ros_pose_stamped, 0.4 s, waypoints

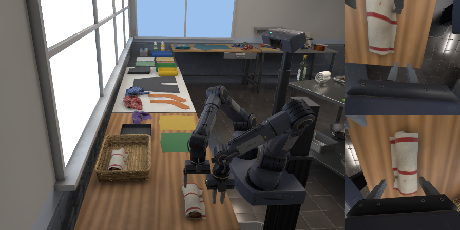R 403 203 91, -1 0 -100, 100 -2 -1, 92. L 332 340 109, 0 0 -100, -100 0 0, 22. Base. Camera 613 1289 905, -8 -92 -39, -100 7 2
right_pose: {position: {x: 0.4028, y: 0.2031, z: 0.0912}, orientation: {x: -0.715, y: -0.699, z: 0.003, w: 0.002}}
right_gripper: {position: 0.0920}
left_pose: {position: {x: 0.3324, y: 0.3404, z: 0.1092}, orientation: {x: 0.707, y: -0.707, z: 0.000, w: 0.001}}
left_gripper: {position: 0.0225}
base: {forward: 0.0000, left: 0.0000, turn_left: 0.000}

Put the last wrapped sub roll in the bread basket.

right_pose: {position: {x: 0.4231, y: 0.2206, z: 0.0867}, orientation: {x: -0.721, y: -0.693, z: 0.004, w: 0.002}}
right_gripper: {position: 0.0961}
left_pose: {position: {x: 0.3238, y: 0.3586, z: 0.1218}, orientation: {x: 0.708, y: -0.707, z: 0.000, w: 0.002}}
left_gripper: {position: 0.0265}
base: {forward: 0.0001, left: 0.0004, turn_left: 0.000}
